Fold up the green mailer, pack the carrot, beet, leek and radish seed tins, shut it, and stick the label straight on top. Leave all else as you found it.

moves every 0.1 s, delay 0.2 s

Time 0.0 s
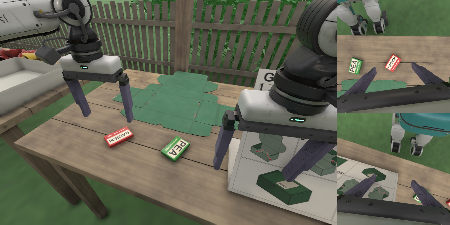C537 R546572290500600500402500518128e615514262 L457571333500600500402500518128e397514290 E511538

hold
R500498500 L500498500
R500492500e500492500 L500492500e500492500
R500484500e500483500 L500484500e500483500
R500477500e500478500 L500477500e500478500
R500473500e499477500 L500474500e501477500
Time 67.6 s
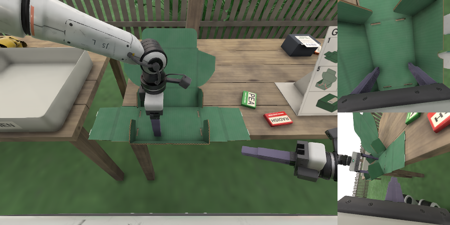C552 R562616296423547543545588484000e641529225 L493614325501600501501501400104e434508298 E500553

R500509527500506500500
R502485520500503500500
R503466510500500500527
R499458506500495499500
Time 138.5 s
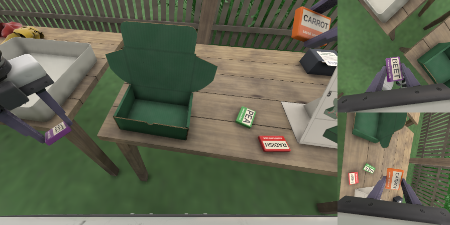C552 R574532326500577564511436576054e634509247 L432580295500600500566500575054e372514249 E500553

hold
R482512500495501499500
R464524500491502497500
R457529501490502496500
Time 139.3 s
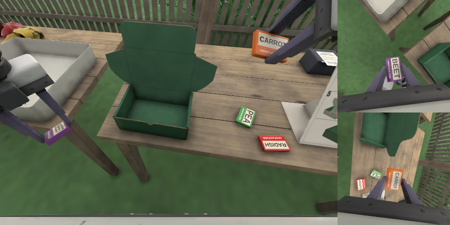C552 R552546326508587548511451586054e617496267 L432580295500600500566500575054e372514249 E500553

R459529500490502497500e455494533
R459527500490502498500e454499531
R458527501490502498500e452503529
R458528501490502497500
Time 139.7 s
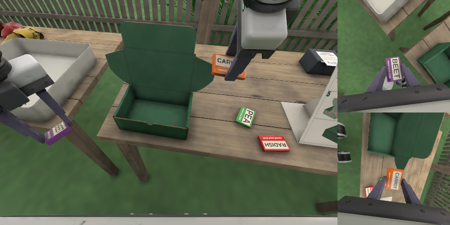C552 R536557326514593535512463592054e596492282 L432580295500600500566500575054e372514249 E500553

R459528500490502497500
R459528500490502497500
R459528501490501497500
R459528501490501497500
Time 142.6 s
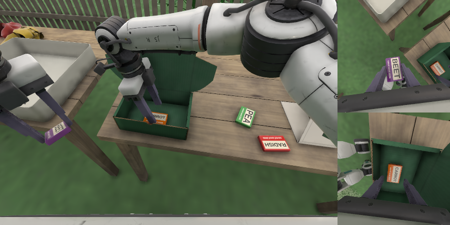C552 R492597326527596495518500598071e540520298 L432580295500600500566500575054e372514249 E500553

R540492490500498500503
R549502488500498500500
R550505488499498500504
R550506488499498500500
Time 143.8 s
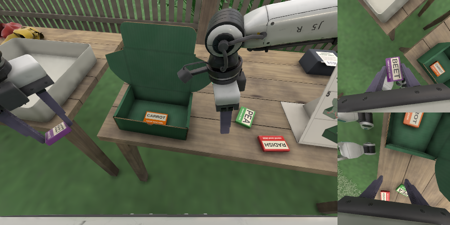C552 R551595312527596499507499600078e600509288 L432581295500600500566500575054e372514249 E500553

R550505488
R550505488500498499500
R550506488500497500503
R550505488500497500500
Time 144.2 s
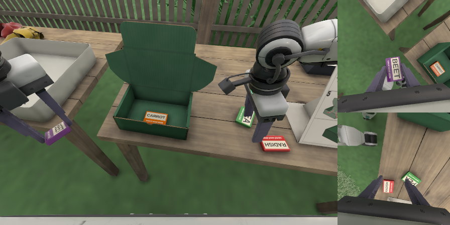C552 R573597307527596499504500600081e619512274 L432580295500600500566500575054e372514249 E500553

R546505488500498499500
R528503492
R509501498
hold
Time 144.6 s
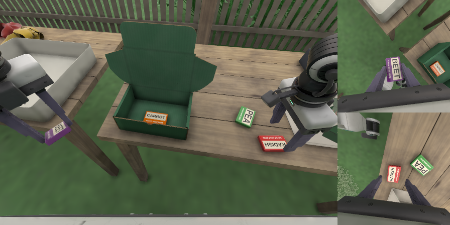C552 R591599302527596500500499600084e632519258 L432580295500600500566500575054e372514249 E500553

hold
R501517500 L518502510502495504500
R501533500500499500500 L535504520504491509500
R502534501 L543505523505490511500
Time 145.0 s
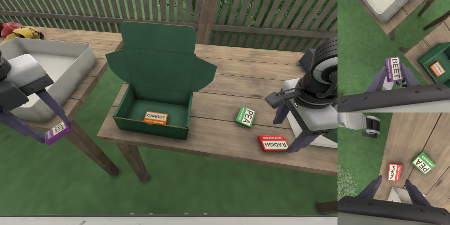C552 R592602302528596500500500600084e632520259 L435581297498600502563500577054e375511254 E500553

R501524501500500500460 L543505522505489509500
R499511500500500500460 L542505522506489508500e558475544
R500503500500500500460 L542505523506490509500
R500501500500500501460 L543505522505490509500
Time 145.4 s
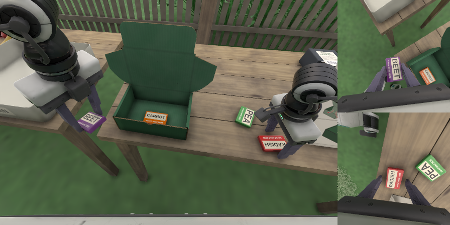C552 R592613302528596500500500600078e631523262 L453583307481598507550504587054e398497277 E500553

R500500500500500501460 L542505522505489509500
R500500500500500500490 L541505522506489509500
R500500500500500500490 L541505523506490510500
R500500499500500501490 L541505523505490510500
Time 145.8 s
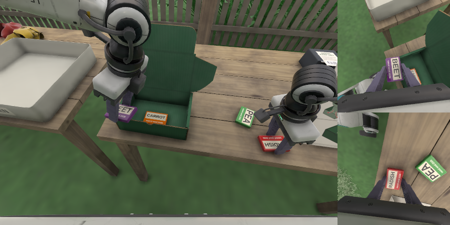C552 R592613302528596500500500600054e631523262 L474586318463592509532503595054e428495290 E500553

L540507521505490509500
R500500500500500500500 L531517516504493507500
L520528511503496504500
L508535506502498502500
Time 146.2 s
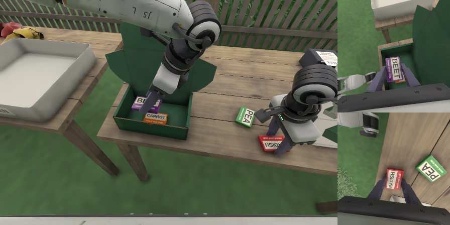C552 R592613302527596500500500600054e631523261 L488590325451587508519501598054e456503295 E500553

L502538502
L500533500
L499524500500501499517
L499512500
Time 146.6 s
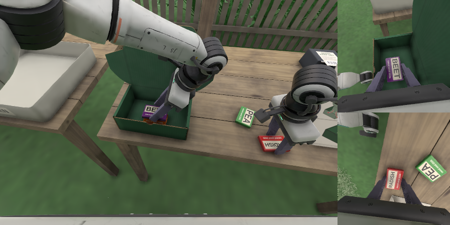C552 R592613302528596500500500600054e631523261 L490606327449585509518500598054e462513297 E500553

hold
hold
hold
L500500500
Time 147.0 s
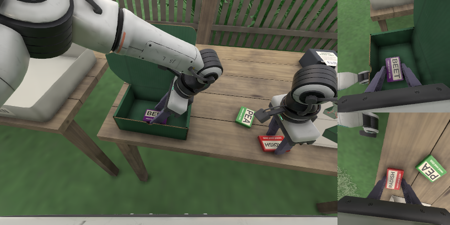C552 R592613302528596500500500600054e631523261 L490608327449586509518500598071e462515297 E500553

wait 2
L500477500
L498455500
L491452497
L480462494
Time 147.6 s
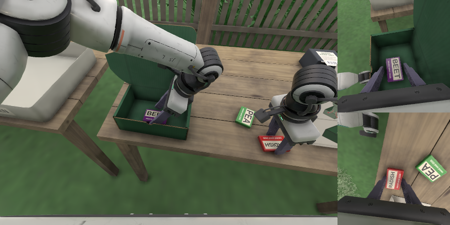C552 R592613302528596500500500600054e631523261 L490601327450586509518500598071e460509296 E500553

L465476490
L454488487
L449494486500499501500e456481491
L449495485
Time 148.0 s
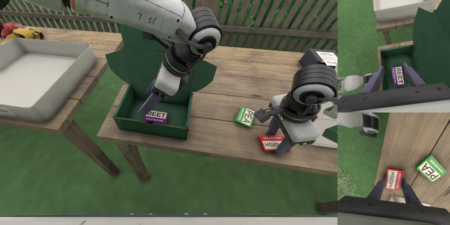C552 R592613302528596500500500600054e631523261 L478587324450586510519500598071e445498294 E500553

L449495485
L448494486
L449494486
L449495485
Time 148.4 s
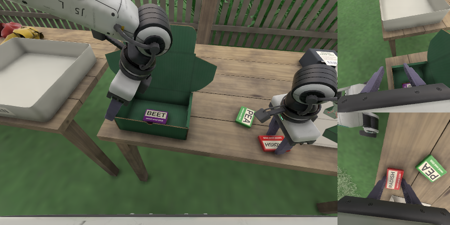C552 R592613302528596500500500600054e631523261 L456585317450586510518499598071e424492287 E500553

L449495485
L449494486
L449494486e449512469
L452495486e452517469
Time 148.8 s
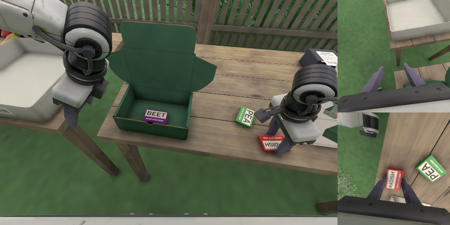C552 R592613302528596500500500600054e631523261 L433582310450586510518499598071e403491276 E500553

L470497491
hold
hold
hold
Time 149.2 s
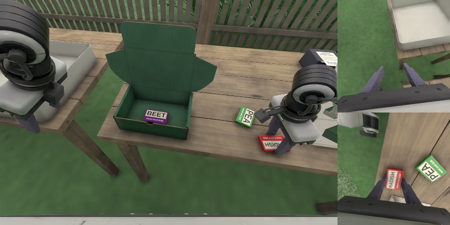C552 R592613302528596500500500600054e631523261 L417581306450586510518499598071e389496266 E500553

R497479501
R492459502500501500500
R483454504500502500500
R473459506500502500500
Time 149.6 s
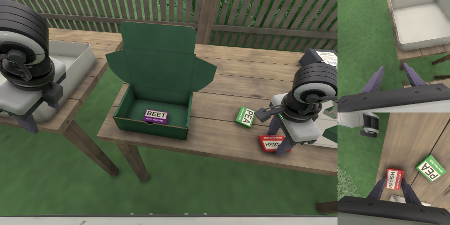C552 R590604303527596500500500600054e631521260 L417581306449586509518500598071e390496267 E500553

R466464509500502500500
R462469510500502500500
R458479510499503500500
R454487511500503500500
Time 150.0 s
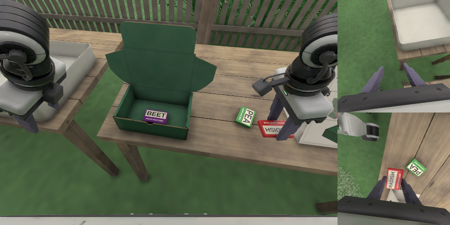C552 R576588306527596500503500600054e623512270 L417581306449586509518500598071e390496267 E500553

R451495512500502500500e460486532
R451499512500502501500e458490529
R451500512500502501500e458495526
R451500512501502501500e458497523
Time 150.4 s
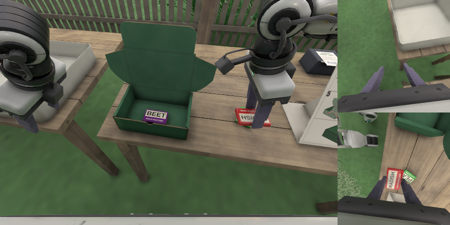C552 R555584311528596498507500600054e605506285 L417581306449586509518500598071e390496267 E500553

R451500512501502500500
R451500512500503500500
R451500513
R451500513501502501500
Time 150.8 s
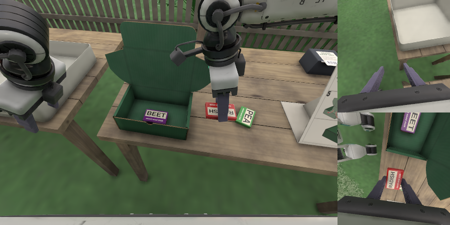C552 R533584316528596496511501599054e584506294 L417581306449586509518500598071e390496267 E500553

R452500512501502501500
R452501512501502501500
R452503513501502501500
R453507512501502500500
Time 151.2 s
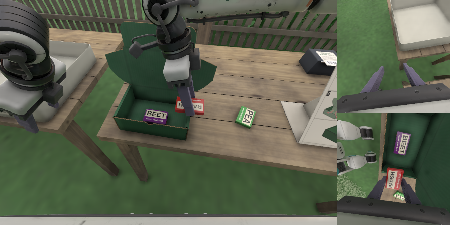C552 R514584321528596495514501599054e563509298 L417581306449586509518500598071e390496267 E500553

R458514511501502500500
R465523510
R480533506501501501500
R494538503
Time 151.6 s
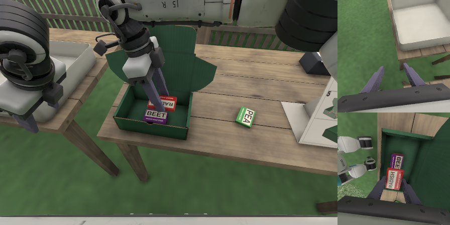C552 R495589325528596494518501598054e542517297 L418581306449586509518500598071e390496267 E500553

R502533502 L500500500
R502524501500499500517
R501513501
R500504500
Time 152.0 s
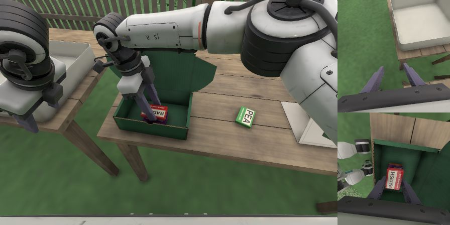C552 R491603326527596495518500598054e539524298 L417581306449586509518500598071e390496267 E500553

R500500500
hold
hold
R500498500e499494499 L500498500
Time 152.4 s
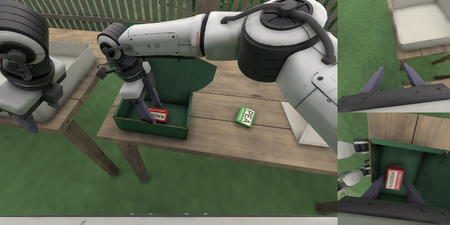C552 R491605326527596495518500598071e539525298 L417581306449586509518500598071e390496267 E500553

R500492500e499489499 L500492500e500492500
R500485500e500484500 L500485500e500484500
R500479500e501479500 L500479500e500479499
R500474500e501476500 L500474500e499478498
